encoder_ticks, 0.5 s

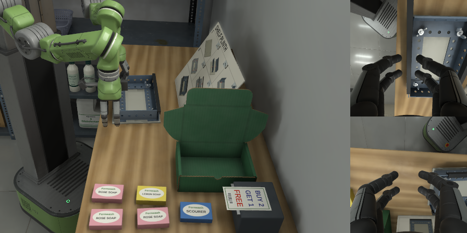R joints -3 -1 46 67 122 146 -7, 520 -175 95, 0 0 -100, -66 75 0, 39, tips 19 -28 147, 18 28 147, -18 28 147, -18 -28 147. L joints -34 -26 60 77 122 145 17, 369 2 85, 0 0 -100, 75 66 0, 27, tips 18 22 147, 18 -21 146, -18 -21 147, -18 22 146. Torso joints 843. Base. Camera 1151 -818 791, -42 68 -61, 82 56 6
2014,2039,2567,2811,3432,3706,1973,39,19,-28,147,18,28,147,-18,28,147,-18,-28,147,1660,1749,2735,2928,3440,3699,2246,27,18,22,147,18,-21,146,-18,-21,147,-18,22,146,843,0,0,2048

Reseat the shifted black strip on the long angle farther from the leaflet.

2014,2039,2566,2811,3432,3706,1973,39,19,-28,147,18,28,147,-18,28,147,-18,-28,146,1661,1761,2706,2934,3458,3676,2269,28,18,22,147,18,-22,147,-18,-22,147,-18,22,147,843,0,0,2048
